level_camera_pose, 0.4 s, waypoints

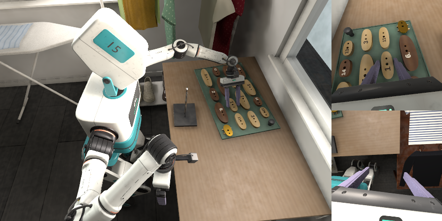R -18 774 257, 0 100 0, -11 0 -99, 128. L 385 1042 809, 12 82 -56, -98 0 -21, 52. Base. Camera 1866, -1 80 59, 100 2 0
R496693314500600500489500401128 L596761452512582444402500479052 B500500500

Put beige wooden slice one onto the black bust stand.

L596760452512582444402500479029
